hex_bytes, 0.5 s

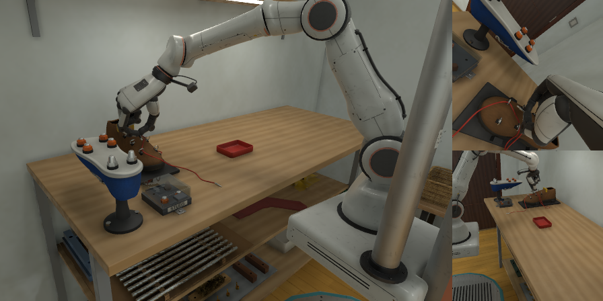R -266 331 923, -15 95 28, -81 4 -58, 0, tips 25 57 155, 27 74 157, 9 63 94, -14 60 83, -31 58 75. Base. Camera 445, 2 37 93, 100 -4 0

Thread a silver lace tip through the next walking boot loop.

99F77C81F77E71659DFFF7F680D800800800800800800800800800800800800800800800800
